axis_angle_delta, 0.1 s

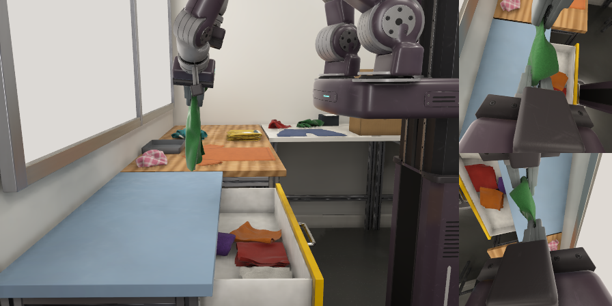R 471 -61 1155, 27 6 -96, 95 11 28, 4. L 471 4 1083, 7 -72 -69, -100 -1 -10, 18. Base. Camera 376 994 1136, 1 -98 -19, -100 -1 -1

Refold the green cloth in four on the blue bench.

right position: 0.0 0.0 0.0; gripper: 0.4
left position: 0.2 0.1 1.0; rotation: -0.44 -0.74 0.52 0.1
base: 0.0 0.0 0.0
